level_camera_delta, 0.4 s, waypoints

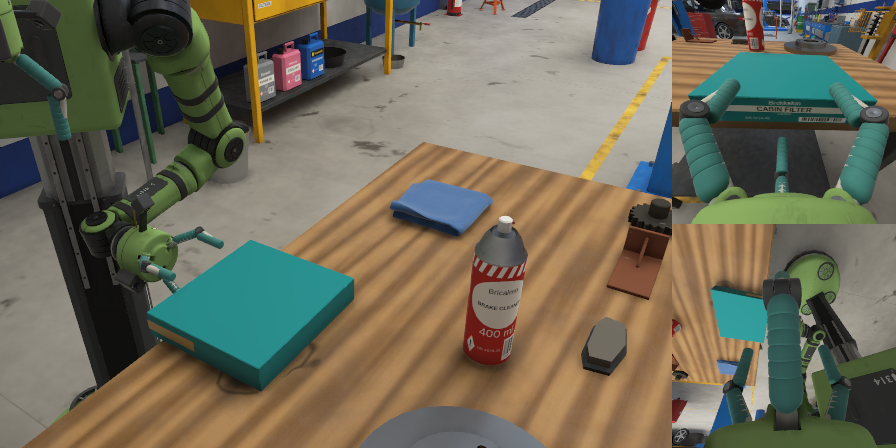R -345 245 574, 0 100 0, -98 0 -20, 102. L -213 536 741, 83 0 -56, -48 -50 -72, 102. Camera 566, -1 52 86, 100 2 0

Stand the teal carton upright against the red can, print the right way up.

R500500500 L511500493500500500501
